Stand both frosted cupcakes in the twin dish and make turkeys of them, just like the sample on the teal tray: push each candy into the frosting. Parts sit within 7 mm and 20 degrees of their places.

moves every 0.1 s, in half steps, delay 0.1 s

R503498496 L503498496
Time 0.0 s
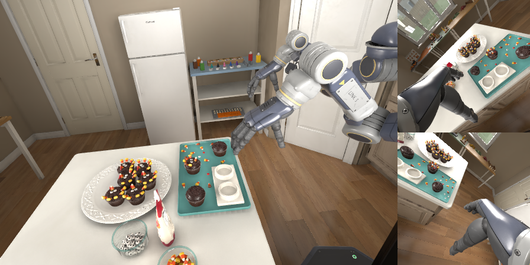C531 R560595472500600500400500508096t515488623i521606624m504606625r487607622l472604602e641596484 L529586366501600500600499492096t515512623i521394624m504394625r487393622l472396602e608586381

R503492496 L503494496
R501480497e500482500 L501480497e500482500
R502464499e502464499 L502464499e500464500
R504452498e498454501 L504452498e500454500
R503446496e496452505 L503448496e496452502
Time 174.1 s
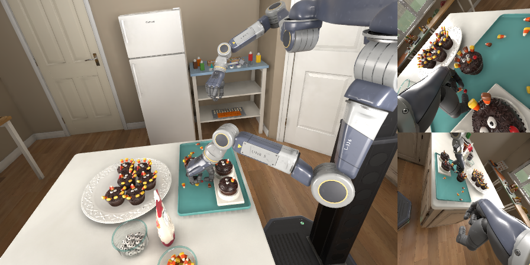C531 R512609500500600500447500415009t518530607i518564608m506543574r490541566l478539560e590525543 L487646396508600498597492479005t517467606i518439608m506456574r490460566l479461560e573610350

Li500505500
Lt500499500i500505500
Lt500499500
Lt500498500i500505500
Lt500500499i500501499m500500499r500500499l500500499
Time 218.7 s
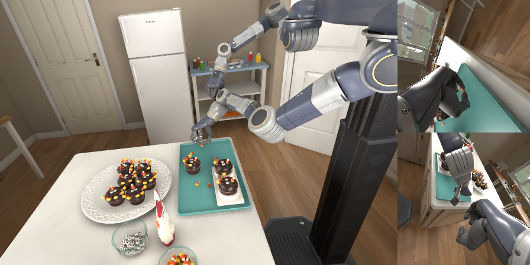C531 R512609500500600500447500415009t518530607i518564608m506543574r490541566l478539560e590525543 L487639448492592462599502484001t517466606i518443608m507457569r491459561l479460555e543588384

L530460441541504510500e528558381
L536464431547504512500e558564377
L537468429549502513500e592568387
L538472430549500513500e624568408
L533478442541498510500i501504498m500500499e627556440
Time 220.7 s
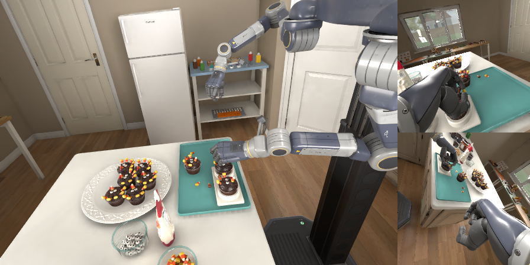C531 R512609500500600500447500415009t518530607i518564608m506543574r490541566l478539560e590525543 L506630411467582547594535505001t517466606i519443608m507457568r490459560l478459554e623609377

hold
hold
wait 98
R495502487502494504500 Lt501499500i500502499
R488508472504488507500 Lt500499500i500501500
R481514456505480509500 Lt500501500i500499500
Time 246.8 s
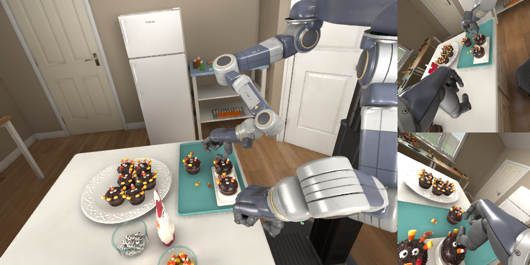C531 R497621409472595514415469543009t518530607i518564608m507544574r490540566l479539559e518559463 L521610324500600500562500422009t518470606i518435608m507457574r490460566l478461559e585606331

R447506580523512454500e493478551
R449516579523514454500e496486536
R449526579523516454500e499496521
R449538576522518455500e502506504
R453548574521520458500e504520482
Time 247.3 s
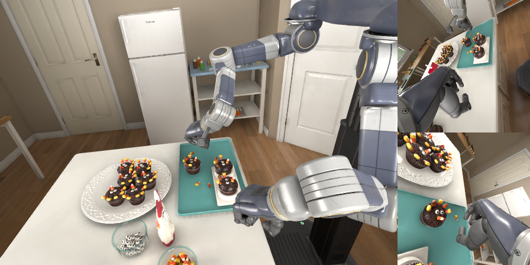C531 R484627431517592535415496552009t518530607i518564608m507544574r490540566l479539559e517556471 L521610324500600500562500422009t518470606i518435608m507457574r490460566l478461559e585606331

R463556562518518466500e507528467
R472558546514514475500e509528457
R484552529508508485500
R494538514
R499522507500500500500
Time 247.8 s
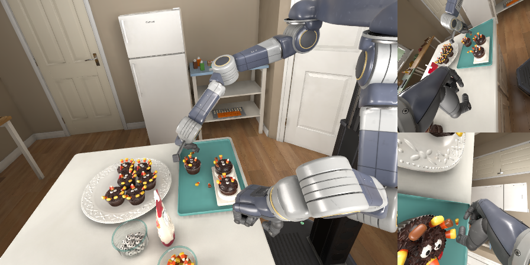C531 R477641441541582541421509561009t518530607i518564608m507544574r490540566l479539559e520563463 L521610324500600500562500422009t518470606i518435608m507457574r490460566l478461559e585606330

R500508504
hold
hold
hold
R501508502t499505500i500495500
R500516504
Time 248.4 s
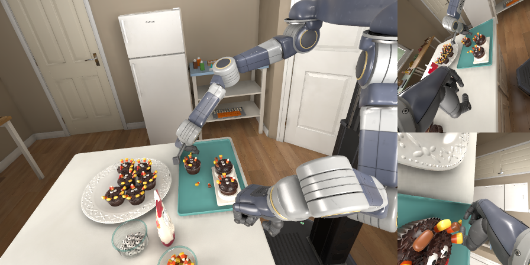C531 R477642442540582541421508561009t518530607i518564608m507544574r490540566l479539559e520565462 L521610324500600500562500422009t518470606i518435608m507457574r490460566l478461559e585606330

R500514504t500504500i501495500
R499504503500500500500t500502500i501494500
hold
Rt500499500i500499500
Rt501500498i500499498m500500499r500500499l500500499
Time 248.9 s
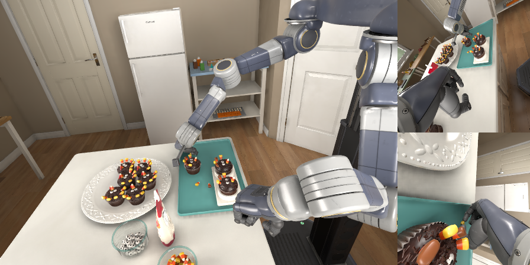C531 R476645442540582541421508561002t517534607i519557609m507544574r490540566l479539559e520566461 L521610324500600500562500422009t518470606i518435608m507457574r490460566l478461559e585606330

Rm500500497r500500497l500500498
Rt500502499i500497499l501500497
R503496501m500500497r500500497
R503488501m500500497l500501498
R504482503r499501498
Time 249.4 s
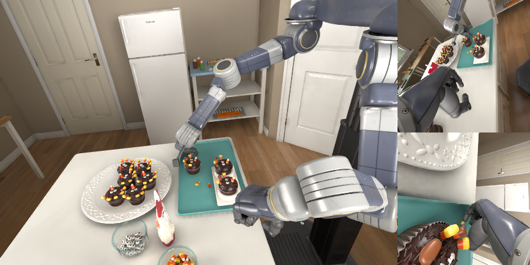C531 R477644442541582541421508561002t517534606i518557608m507544570r491540563l479539556e520565461 L521610324500600500562500422009t518470606i518435608m507457574r490460566l478461559e585606330

R502486504l500501499
hold
hold
hold
R506484499499498503500
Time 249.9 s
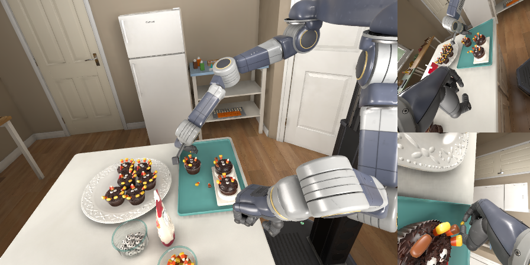C531 R477642442541582541421508561002t517534607i518557608m507544569r490541561l479540555e520564462 L521610324500600500562500422009t518470606i518435608m507457574r490460566l478461559e585606330

R510466493497494504500
R515452481494486510500
R524444469490478516500e489462540
R533442456486468521500
R540446443481462524500
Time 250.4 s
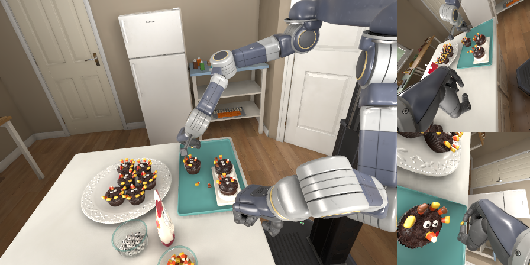C531 R481630435523588540412502547002t517534607i518557608m507544569r490541561l479540555e517556471 L521610324500600500562500422009t518470606i518435608m507457574r490460566l478461559e585606330

R545454436477460525500
R549462434477458525500
R549470434475458525500e499486516
R548478432472460524500e499490512
R546488433468462521500t501503498i501497498m500500499r500501499l500500499e501500511
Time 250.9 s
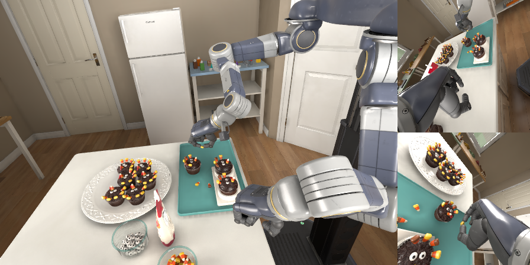C531 R492621416488597521402486511002t517534607i518557608m507544569r490541561l479540555e517552477 L521610324500600500562500422009t518470606i518435608m507457574r490460566l478461559e585606331

R547496435467462519500i501497499e503508510
R546502437466462518500e505516513
R544510441465462516500t501502499i500497499e507522517
R540518452466466513500e509528518
R536524465472472510500e511530517
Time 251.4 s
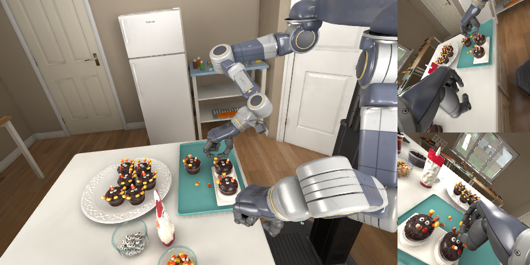C531 R503622397472595483406469484001t518534606i519556608m507544568r490542560l478540554e518557480 L521610324500600500562500422009t518470606i518435608m507457574r490460566l478461559e585606330

R527530486480482506500e510526519
R517532502488490502500e509520518
R508526511494496501500
R504518512
R501506506
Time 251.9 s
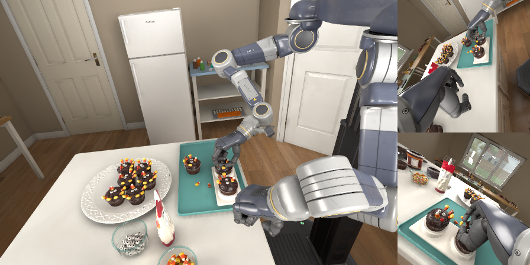C531 R507630396472591471409465479001t518534606i518556608m507544568r490542560l478540554e520562484 L521610324500600500562500422009t518470606i518435608m507457574r490460566l478461559e585606331

R501498502
hold
hold
R501498502
hold
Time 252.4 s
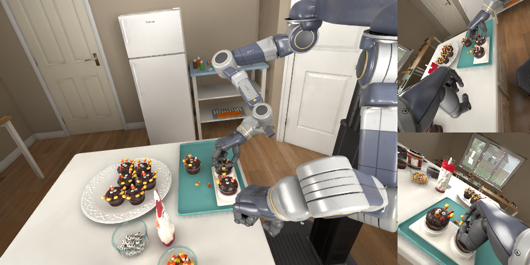C531 R506629396472591471409465479001t518534606i519556608m507544568r490542560l478540554e520562484 L521610324500600500562500422009t518470606i518435608m507457574r490460566l478461559e585606331

hold
hold
hold
hold
hold
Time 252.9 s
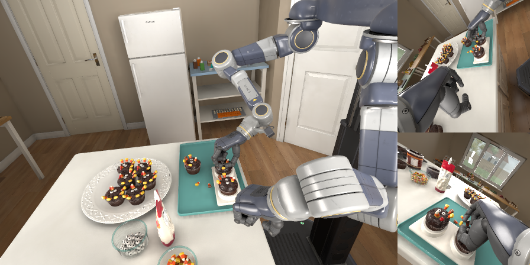C531 R506629396472591471409465479001t518534606i519556608m507544568r490542560l478540554e520562484 L521610324500600500562500422009t518470606i518435608m507457574r490460566l478461559e585606331

hold
hold
hold
Rt500502499i501497498
hold
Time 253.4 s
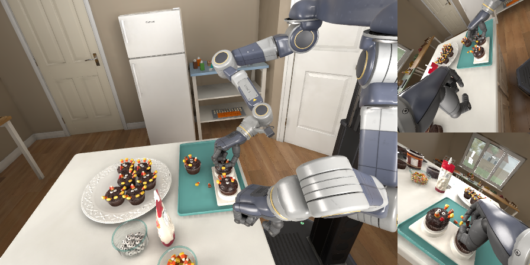C531 R506629396472591471409465479001t518534606i519556608m507544568r490542560l478540554e520562484 L521610324500600500562500422009t518470606i518435608m507457574r490460566l478461559e585606331

hold
Rt499502500
Rt500501500i500499500
Rt500499500i500501500
Rt501498500i500503500
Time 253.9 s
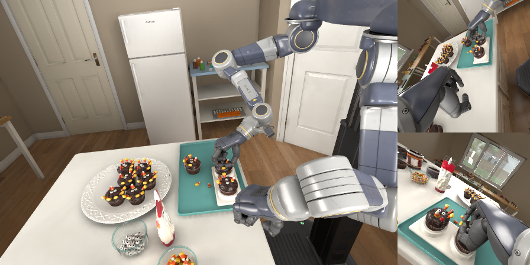C531 R506629396472591471409465479001t518534607i519556608m507544568r490542560l478540554e520562484 L521610324500600500562500422009t518470606i518435608m507457574r490460566l478461559e585606331

Rt500496501i499504500
Rt500495501i499508500m500500502r500500501l500500501
Rt500498500i499506500m500500504r500499503l500500502
Rm500500505r500498503
Rm500500504r500499503l500500502
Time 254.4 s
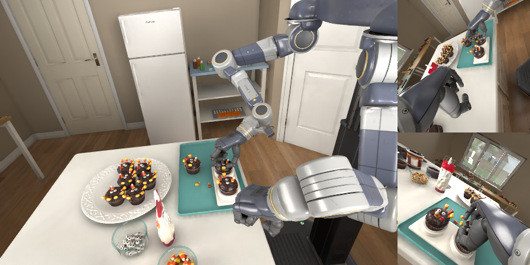C531 R506629396472591471409465479009t518530607i518564608m507544571r490541563l478540556e520562484 L521610324500600500562500422009t518470606i518435608m507457574r490460566l478461559e585606331

Rr500500502
R504498503m500500502r500500502l500500502
R504490503r500500502
R504482503
R503486501l501499501
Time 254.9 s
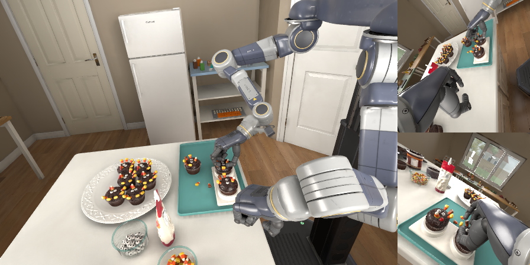C531 R507628396472591471409465479009t518530607i518564608m507544574r490540566l478540558e520561484 L521610324500600500562500422009t518470606i518435608m507457574r490460566l478461559e585606331

R501494502
hold
hold
hold
R502478499500498500500t499497500i499502500
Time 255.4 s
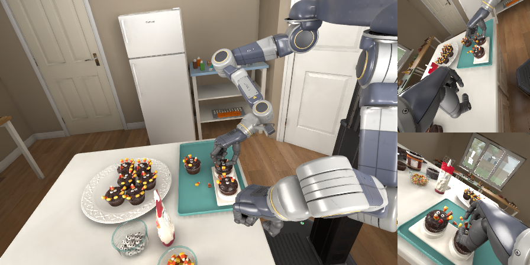C531 R507627396472591471409465479009t518530607i518564608m507544574r490540566l479539559e520561485 L521610324500600500562500422009t518470606i518435608m507457574r490460566l478461559e585606331

R499458498502494499500t498489500i498510500e491462505
R485442492507486496500t497483505i497518506
R468436483515476494500t498483513i498523517
R451458471522464491500t500483517i499515516
R439494464527456491500t500489512e491408475
